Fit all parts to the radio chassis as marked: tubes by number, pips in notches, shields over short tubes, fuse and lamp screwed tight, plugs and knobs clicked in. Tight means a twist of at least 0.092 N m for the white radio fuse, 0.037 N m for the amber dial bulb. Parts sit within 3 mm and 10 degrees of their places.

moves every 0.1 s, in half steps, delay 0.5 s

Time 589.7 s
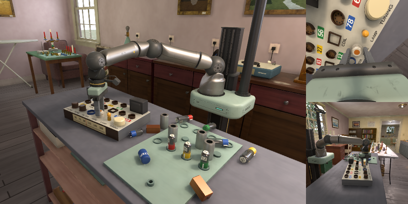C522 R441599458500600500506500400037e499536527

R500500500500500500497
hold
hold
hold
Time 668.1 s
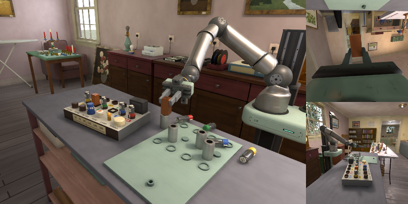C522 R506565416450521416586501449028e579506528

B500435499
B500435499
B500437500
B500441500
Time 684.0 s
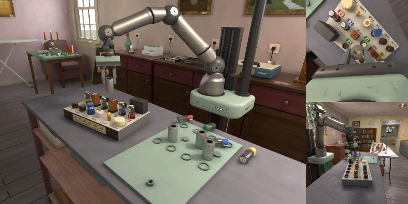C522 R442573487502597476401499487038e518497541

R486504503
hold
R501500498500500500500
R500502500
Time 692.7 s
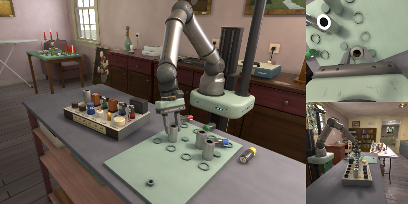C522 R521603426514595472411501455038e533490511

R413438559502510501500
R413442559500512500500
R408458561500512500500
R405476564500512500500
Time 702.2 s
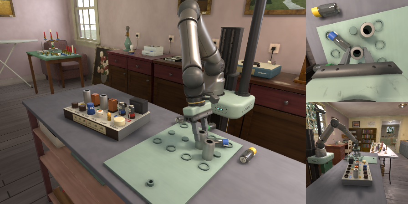C522 R547604415520595476422500438038e539491500

R467432519500504500500e502474546
R437440536501506498500
R414454551501510498500
R406464556500512500500
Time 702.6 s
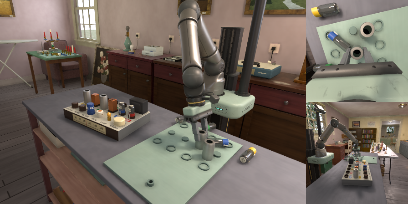C522 R547603415519595476422500438038e540489501

R402470559500512500500
R400470560502512501500e485496550
R401470558502512501500
R401470558500512500500
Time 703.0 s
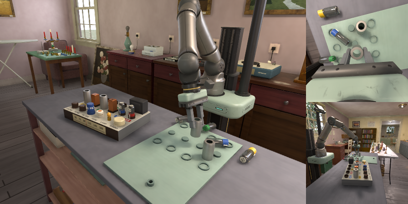C522 R537589421518595475420500441038e540484512

R401468558500512500500
R398470559500512500500
R398480559500512500500e473514532
R398488559500512500500e467520530
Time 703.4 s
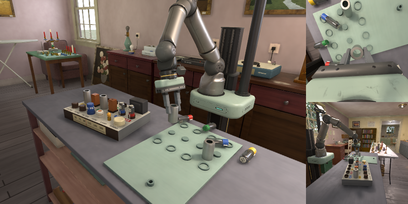C522 R515582434516595474414500448038e537482523

R401494558500512500500e467522524
R406500554500510500500e467524519
R420506547500510500500e471524515
R441508535500508500500e477522510
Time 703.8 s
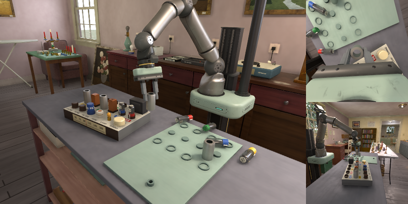C522 R493575447513595472410500457038e534484531

R469504518
R489502506
hold
hold
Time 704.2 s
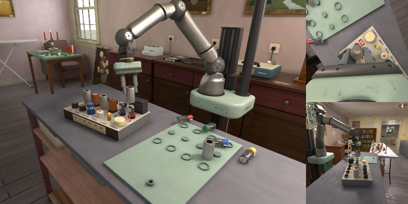C522 R471574460511595471406501465038e526489535

R501508498
R501518498
R500534500
R500546500499500502500
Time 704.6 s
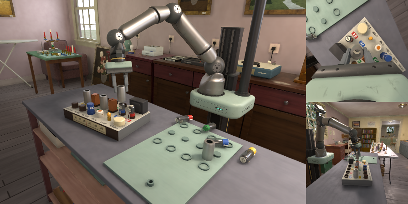C522 R465575464511595471406501467038e524491536

R500552500
R500550500
R500538500
R502524501
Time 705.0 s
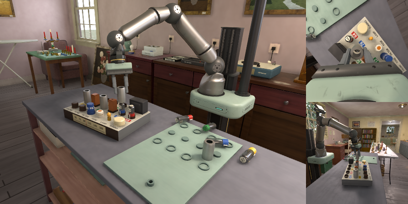C522 R465578463511595471406500467038e523492536

R500520500
R500522500e489512502
R500516500e492508503
R501508498500500500500e496504500
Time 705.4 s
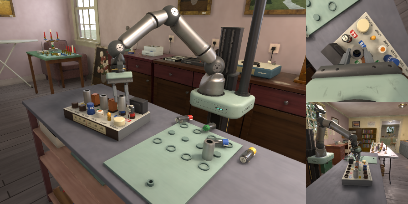C522 R465589463510595471406500467038e520495535

hold
hold
R501514498
R501522498
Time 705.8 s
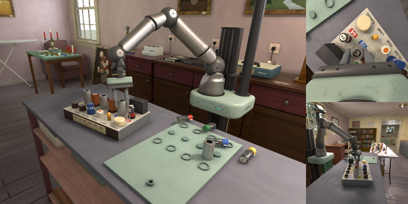C522 R465593464510595471406500467038e519496535

R501526498
R501528498
hold
hold
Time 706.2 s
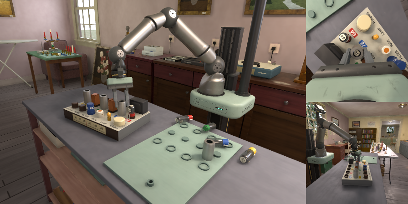C522 R465593464510595471406499467038e519496535

R501518498
R501508498
R501502498
R501498498
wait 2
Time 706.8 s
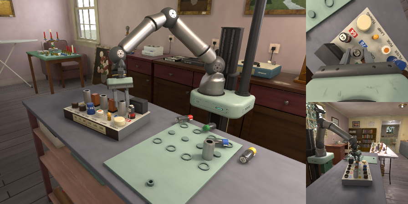C522 R465593464510595470406499467038e519496535

hold
R500498500500500500510
R500498500500500500509
hold
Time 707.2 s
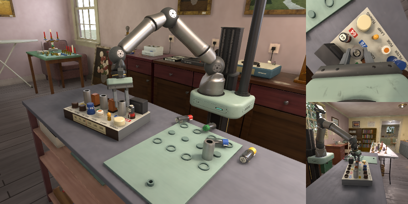C522 R465593464510595471406500467038e519496535

hold
hold
hold
R500470500
R505440498
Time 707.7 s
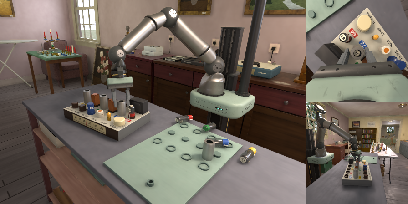C522 R465593464510595471406500467047e519496535

R524428483500498500500
R546438464500494500507e531470492
R571466444500490500500e530476484
R588494431500490500500e526480471
R597510426501490498500e524484466
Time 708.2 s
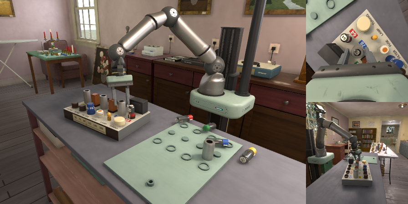C522 R467584463510595471406500467047e522493535

R597514426500488500500e521490463
R594516427500488500500e519494460
R597516426500490500500e516496457
R597514426500490500500
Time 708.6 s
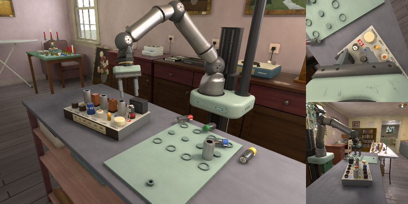C522 R480578452511595472408500461054e529487531

R596514428500488500500
R596514428500488500500
R595514425498488499500e514510447
R595514425499490497500e512514447
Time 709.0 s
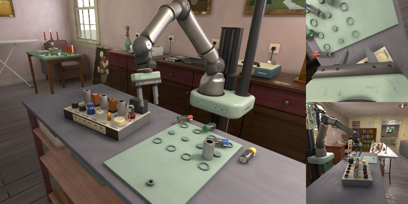C522 R502581436514595473411500454054e533486522

R594512427500490500500e516516442
R594512429500488500500
R584514436498490499500
R564524451498494499500
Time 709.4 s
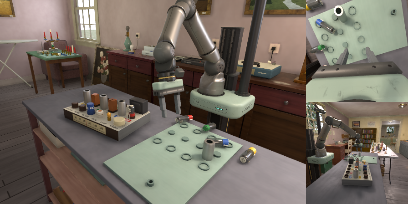C522 R524584419516595474416500446054e537486511

R543530467500496500500
R519522484
R506508496
hold
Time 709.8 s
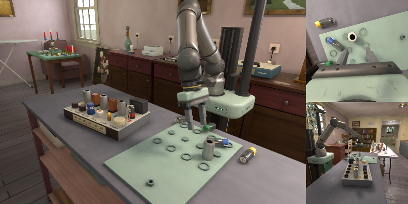C522 R544588403519595476421500439054e541490498

hold
R500512500
R502526501
R502542501500498500500
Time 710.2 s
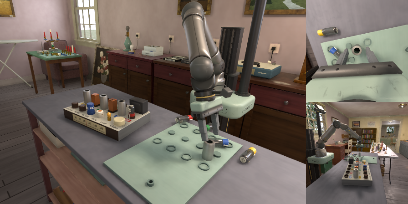C522 R550592399519595476422500438054e543493492

R500548500
R500540500
R500526500e490514494
hold
